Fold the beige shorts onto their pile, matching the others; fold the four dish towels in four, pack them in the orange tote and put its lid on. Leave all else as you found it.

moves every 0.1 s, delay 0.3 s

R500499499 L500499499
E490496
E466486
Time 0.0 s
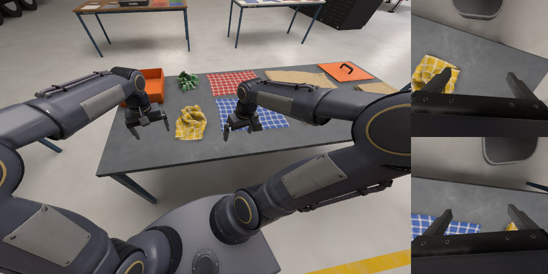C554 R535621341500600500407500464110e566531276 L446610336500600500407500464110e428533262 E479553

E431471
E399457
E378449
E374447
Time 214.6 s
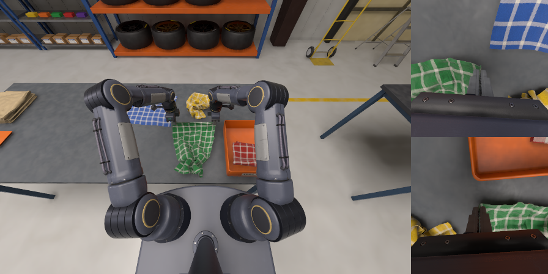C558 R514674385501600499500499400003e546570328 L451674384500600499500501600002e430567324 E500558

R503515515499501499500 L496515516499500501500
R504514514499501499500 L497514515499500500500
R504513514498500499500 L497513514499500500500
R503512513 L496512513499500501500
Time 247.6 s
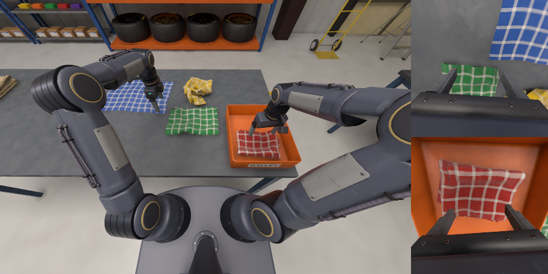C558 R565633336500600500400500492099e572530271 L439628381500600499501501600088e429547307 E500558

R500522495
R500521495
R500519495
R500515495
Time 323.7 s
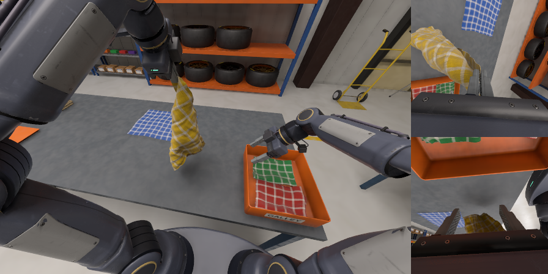C545 R547612339440579511482500402077e586538258 L477539350510582556506443582003e429534267 E510545

R484492509504500519500
R484491510504500519500
R485491510503500519500
R486491509503500518500
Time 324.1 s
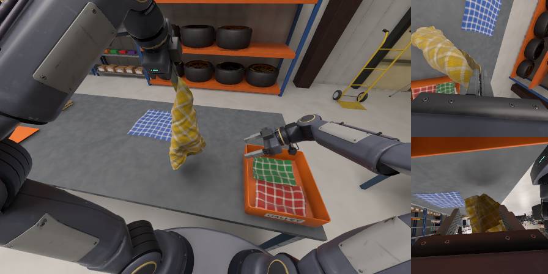C545 R541609343420559515482500402077e590542263 L477539350510582556506443582003e429534267 E510545

R491494505502500511500
hold
R499499499501500501500
hold
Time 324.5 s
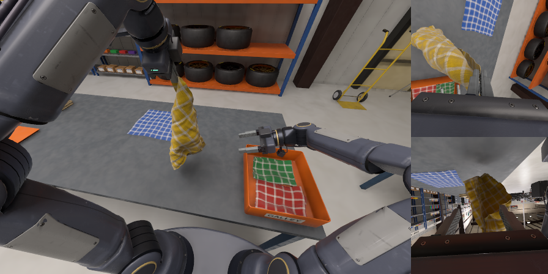C545 R534605348408535517482500402077e595546269 L477539350510582556506443582003e429534267 E510545

R500500499500500500500
hold
L499499499500503502500
L499500498500508505500
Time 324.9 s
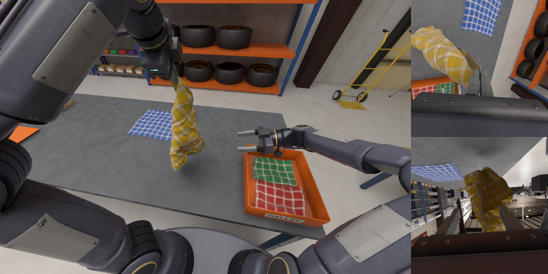C545 R534605348406531517482500402077e595547270 L477539350510582556506443582003e429534267 E510545

L499500498501511507500
L499499497501512507500
L499499497501512507500
L498499498501512507500
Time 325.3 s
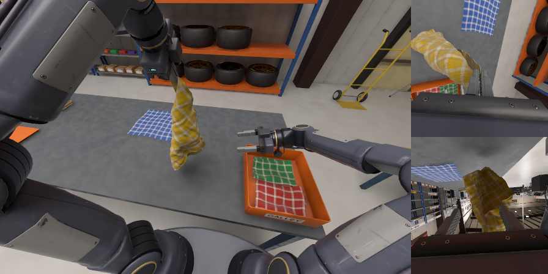C545 R534605348407531517482500402077e595547270 L477539350510583556514444581003e429534267 E510545

L498500498501512508500
L499500498501512508500
L499500497500512508500
L499500497500512507500
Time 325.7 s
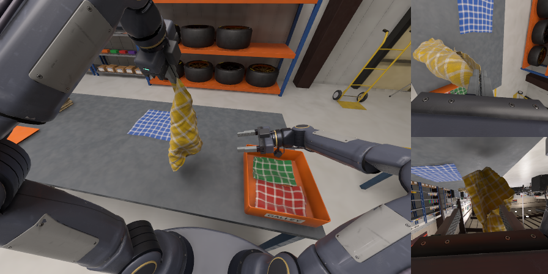C545 R534605348407531517482500402077e595547270 L477539349511583555533445576003e428534267 E510545

L498499497501512507500
L498499497501511507500
L498499498501511508500
L499500498500512508500
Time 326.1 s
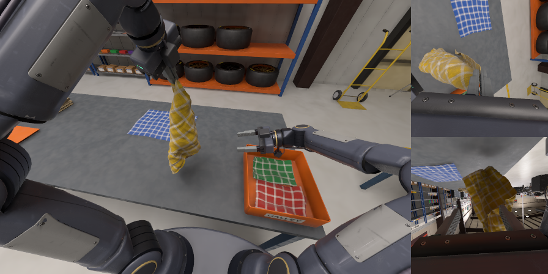C545 R534605348407531517482500402077e595547270 L476539349511584553552449569003e428534267 E510545

L499500498500512507500
L499500497501512507500
L498499497501512507500
L498499497501511507500
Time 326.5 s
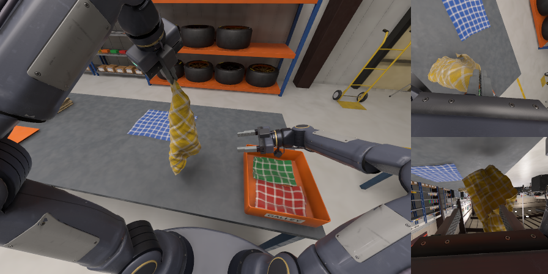C545 R534605348407531517482500402077e595547270 L476539348511585552568455558003e428534267 E510545

L499500498501511507500
L499500498501512508500
L498500498500512508500
L498499498500511507500
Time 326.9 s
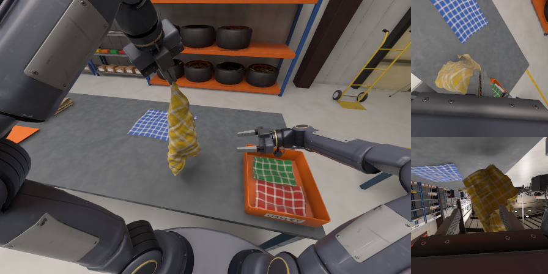C545 R534605348407531517482500402077e595547270 L475539348511585551580462546003e428534267 E510545

L498499498501512507500
L498499497501512507500
L498500497501512508500
L499500497501511508500
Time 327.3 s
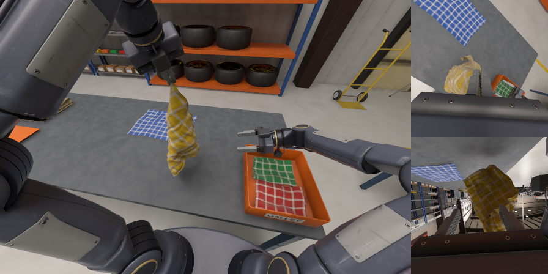C545 R534605348407531517482500402077e595547270 L475539347510586550591471531003e429534268 E510545

L499500498501511507500
L499499498500512507500
L498499498500509505500
hold
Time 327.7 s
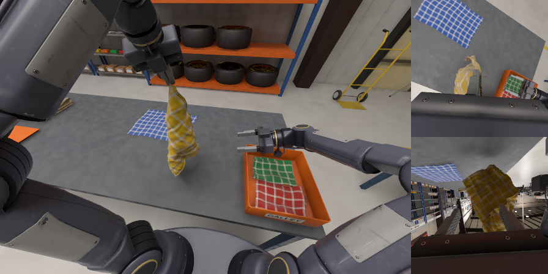C545 R534605348407531517482500402077e595547270 L474540347509586550597481515003e429534267 E510545

hold
hold
hold
hold
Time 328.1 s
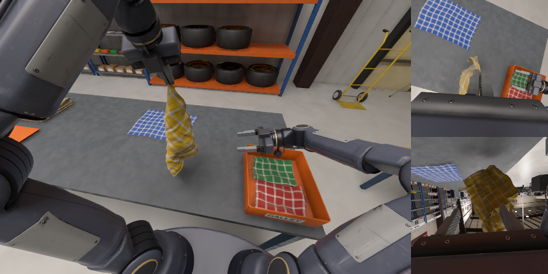C545 R534605348407531517482500402077e595547270 L474540346509587549599487505003e429534268 E510545

hold
hold
hold
hold
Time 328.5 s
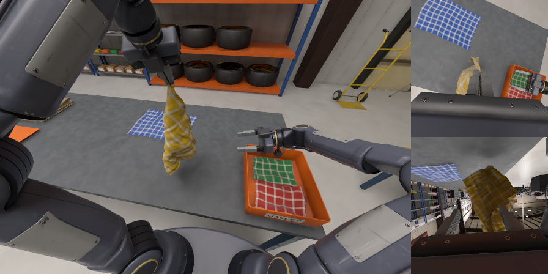C545 R534605348407531517482500402077e595547270 L474540346509587549599487505003e429534268 E510545

hold
hold
hold
hold
